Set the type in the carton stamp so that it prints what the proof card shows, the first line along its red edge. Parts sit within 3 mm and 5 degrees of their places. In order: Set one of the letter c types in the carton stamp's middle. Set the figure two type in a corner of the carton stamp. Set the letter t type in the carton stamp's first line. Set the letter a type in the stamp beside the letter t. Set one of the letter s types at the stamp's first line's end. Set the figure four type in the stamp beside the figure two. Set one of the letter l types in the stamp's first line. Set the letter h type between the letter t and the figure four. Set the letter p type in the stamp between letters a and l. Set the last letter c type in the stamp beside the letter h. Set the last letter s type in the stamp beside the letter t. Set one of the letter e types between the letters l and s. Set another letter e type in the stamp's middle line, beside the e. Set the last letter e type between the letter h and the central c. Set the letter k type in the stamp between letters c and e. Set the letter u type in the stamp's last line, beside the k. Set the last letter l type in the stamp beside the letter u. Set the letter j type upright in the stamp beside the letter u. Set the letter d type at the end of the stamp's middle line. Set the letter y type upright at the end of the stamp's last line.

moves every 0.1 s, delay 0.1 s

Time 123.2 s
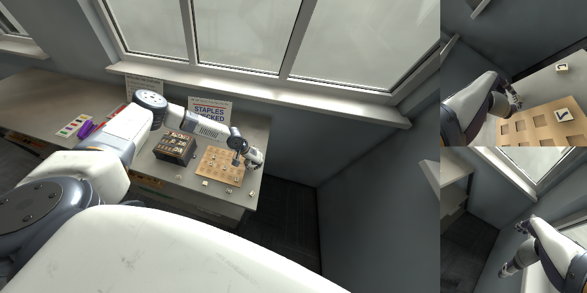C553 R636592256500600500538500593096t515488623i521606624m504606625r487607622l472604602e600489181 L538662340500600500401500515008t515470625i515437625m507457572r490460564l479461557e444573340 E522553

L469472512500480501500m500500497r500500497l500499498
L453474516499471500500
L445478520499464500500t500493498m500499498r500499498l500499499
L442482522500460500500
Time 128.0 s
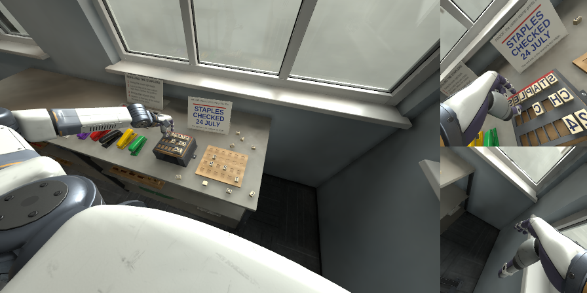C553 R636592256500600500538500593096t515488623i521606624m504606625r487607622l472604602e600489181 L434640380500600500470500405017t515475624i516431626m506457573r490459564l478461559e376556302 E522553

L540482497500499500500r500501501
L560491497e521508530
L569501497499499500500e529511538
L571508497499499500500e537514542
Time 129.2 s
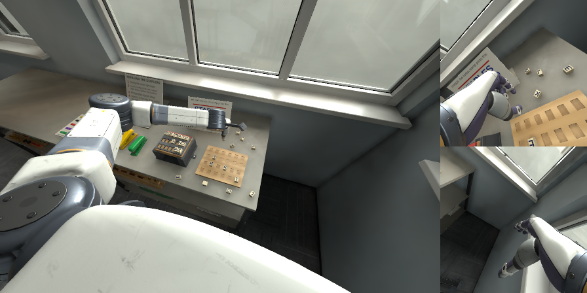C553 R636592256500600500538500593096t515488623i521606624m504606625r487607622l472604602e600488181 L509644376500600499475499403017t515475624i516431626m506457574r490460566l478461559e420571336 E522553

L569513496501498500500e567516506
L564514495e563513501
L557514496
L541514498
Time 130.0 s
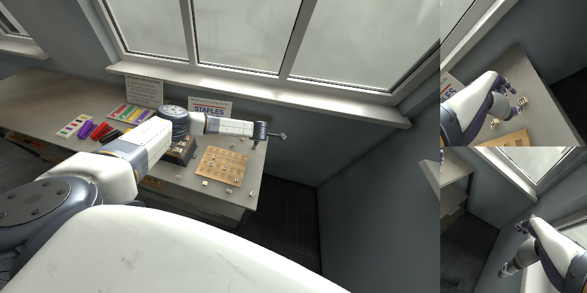C553 R636592257500600500538500593096t515488623i521606624m504606625r487607622l472604602e600489181 L546655373499600500477500403017t515475624i516431626m506457574r490460566l478461559e461582336 E522553

hold
hold
L499505500t501497499i500503499
L499511501500501500500t501494499i500507499m500499498r500499498l501499498
L500516501t500498500i499502500m500499500r500499500l501500500
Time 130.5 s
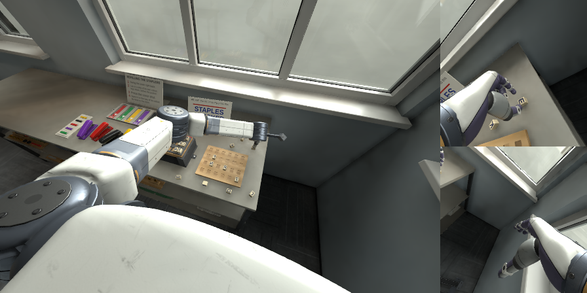C553 R636592257500600500538500593096t515488623i521606624m504606625r487607622l472604602e600489181 L546656374500600500477500403014t515474624i516432625m506457574r490460566l478461559e461583336 E522553

L501517500t500496499i500504499m500500499r500500499l501500499
L500515499t500502500i500499500m500500502r500500501l500500501
L500510499t500498500i500504500m500500501
L500506500t500497500i500504500m500500497r500500498l500499498
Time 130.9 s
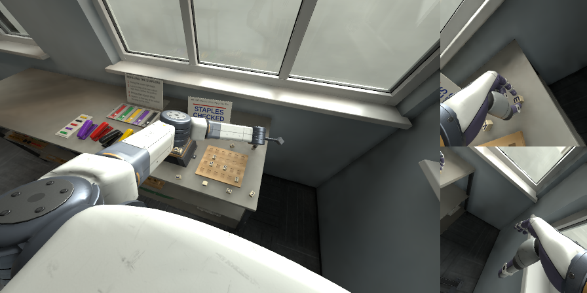C553 R636592256500600500538500593096t515488623i521606624m504606625r487607622l472604602e600489181 L546662374500600500476500403010t515471623i516435625m506457573r490460565l479461559e462586334 E522553

Lm500500497r500500497e502496501
Lt500503501i500497501m500500502r500500501l500500501
Li499495501m500500502r500500502
Li499496500m500500502
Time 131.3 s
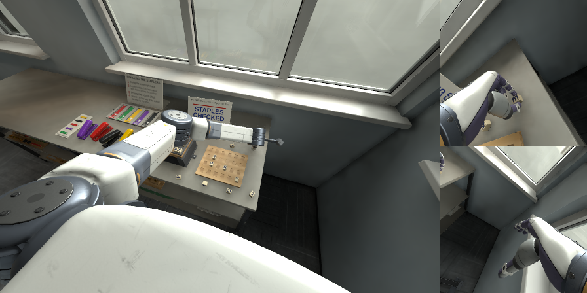C553 R636592256500600500538500593096t515488623i521606624m504606625r487607622l472604602e600489181 L546663374500600500476500403009t515470624i516437626m506457573r490460564l478461558e463586334 E522553

Lt500495500i500506500m500500501r500500501
Lt500494500i501506500
Lt500494500i501506500
Lt500499500
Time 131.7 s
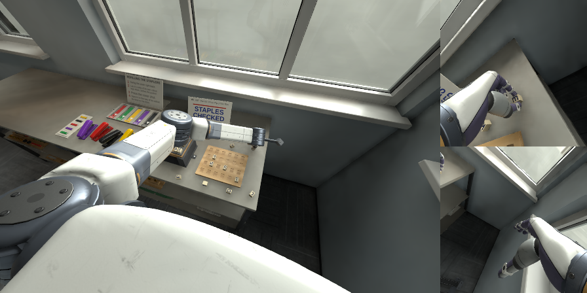C553 R636592256500600500538500593096t515488623i521606624m504606625r487607622l472604602e600489181 L546663374500600500476500403005t515468625i516439626m506457574r490460566l478461559e463586334 E522553

Lt500495498i501506498m500500499r500500499l501500499
Lt500494498i501507498m500500497r500500497l501500497
L497496500500501500500t501493498i501507498
L492488500500503500500m500500497r500500497l500500497
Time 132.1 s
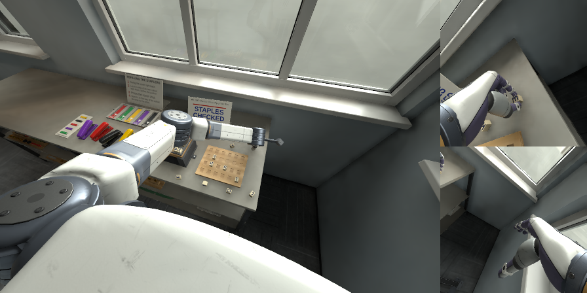C553 R636592256500600500538500593096t515488623i521606624m504606625r487607622l472604602e600489181 L546663374500600500476500403004t515468624i516440626m506456572r490460564l479461557e463586334 E522553

L480480500500507500500m500500497r500500497
L463477499500512500500m500500497l500499498
L447477499500517500500
L439478499499521500500m500500497r500499498l500499498e426474503
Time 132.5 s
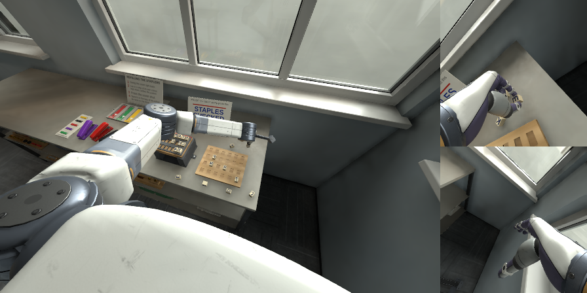C553 R636593256500600500538500593096t515488623i521606624m504606625r487607622l472604602e600489181 L535656373499600501464501407004t515468624i516441626m506456569r490460561l479460555e451581337 E522553

L436479499499524500500e424469496
L436480498499526500500e428468489
L437480497499527500500e434465484
L441481498499527500500e444464482
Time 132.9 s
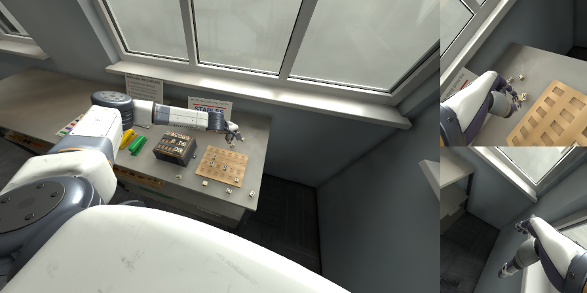C553 R636592256500600500538500593096t515488623i521606624m504606625r487607622l472604602e600489181 L509647373499600501435500424004t515468624i516441626m506456566r490459559l478459553e421570336 E522553

L445483499499526500500e455462482
L451485499499523500500e466469483
L456486500500520500500e469479481
L458487500500520500500
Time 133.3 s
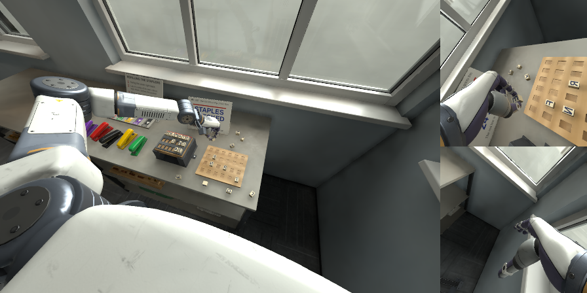C553 R636593256500600500538500593096t515488623i521606624m504606625r487607622l472604602e600489181 L488640372499600500413500451004t515468624i516441626m506456566r490459559l478459553e402557329 E522553

L455486500499521500500e470505475
L451484500499522500500e472510474
L445484499500524500500e474505474
L440483499500527500500e479499478
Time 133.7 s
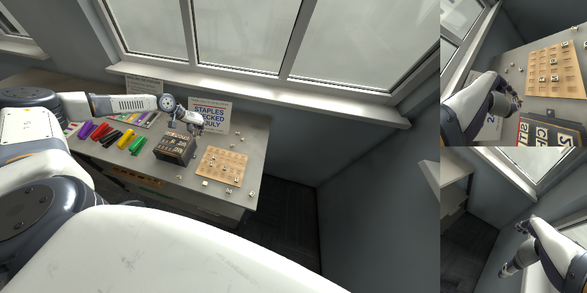C553 R636593256500600500538500593096t515488623i521606624m504606625r487607622l472604602e600489181 L469635372499600501402500479004t515467624i516441626m506456566r490459559l478459553e390557319 E522553

L437484499500527500500e483497481
L435488499499525500500e488497486
L439497499499522500500
L449511499499518500500
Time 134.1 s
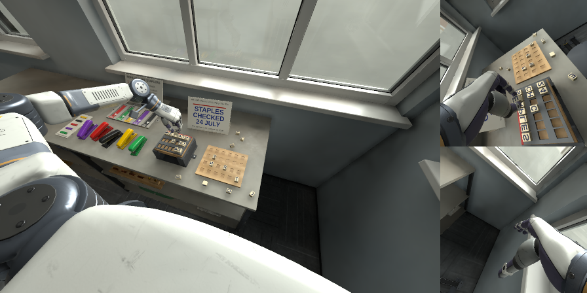C553 R636592257500600500538500593096t515488623i521606624m504606625r487607622l472604602e600489181 L443628371501600501401500515004t515467624i516441626m506456566r490459559l478459553e382555311 E522553

L465521499500513501500
L482524500500508501500
L494518501500504501500
L499509500499502501500
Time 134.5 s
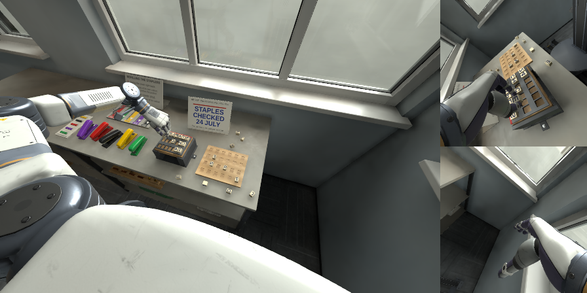C553 R636592256500600500538500593096t515488623i521606624m504606625r487607622l472604602e600489181 L431636371501600501405501531004t515467624i516441626m506456566r490459559l478459553e382557311 E522553

hold
hold
hold
L500505500500498500500
L500510501
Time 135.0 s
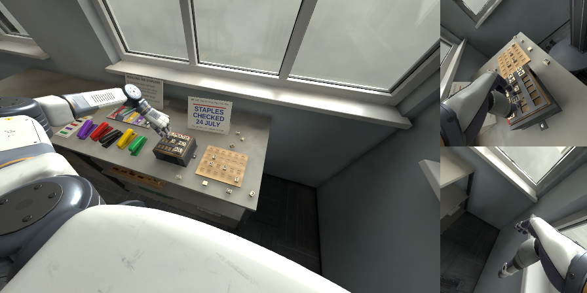C553 R636592257500600500538500593096t515488623i521606624m504606625r487607622l472604602e600489181 L430637371500600500405500532004t515467624i516441626m506456566r490459559l478459553e383558312 E522553

L500510500500498500500
L500508500
L500505500
L500504500
